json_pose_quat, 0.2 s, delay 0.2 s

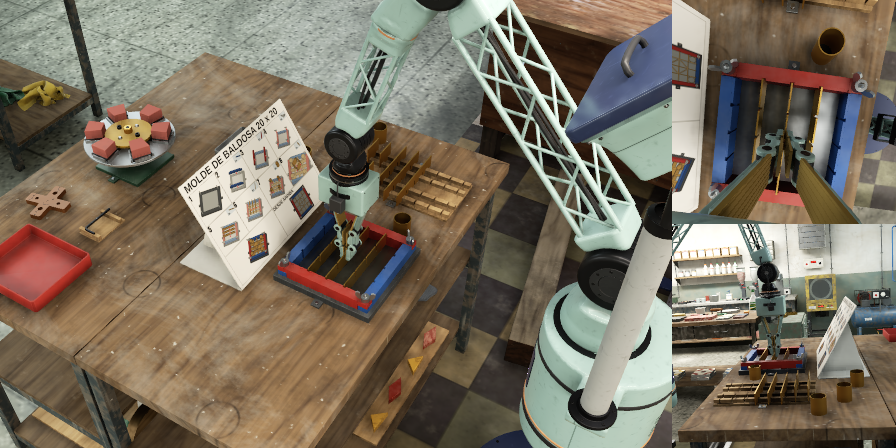R 640 7 61, 0 0 -100, -100 -1 0, 2. Base. Camera -54 1171 1403, 39 -62 -68, -85 -53 0
{"arm": {"position": [0.640, 0.007, 0.061], "rotation": [0.001, -0.711, 0.703, -0.001], "gripper": 0.002}, "base": [0.000, 0.000, 0.000]}

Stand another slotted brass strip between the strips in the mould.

{"arm": {"position": [0.640, 0.007, 0.060], "gripper": 0.020}}
